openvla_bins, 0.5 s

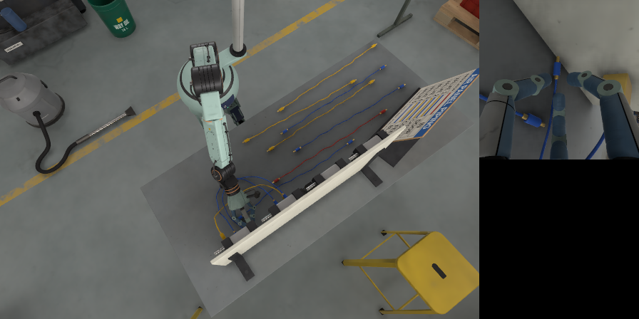R 39 263 1170, 41 88 26, -68 48 -56, 25, tips 0 -20 147, 18 10 147, -18 10 147. Base. Camera 2083, -8 -36 -93

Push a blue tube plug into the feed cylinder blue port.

143 161 131 128 128 128 23 128 132 128 124 126 128 131 126 128 128 128 128
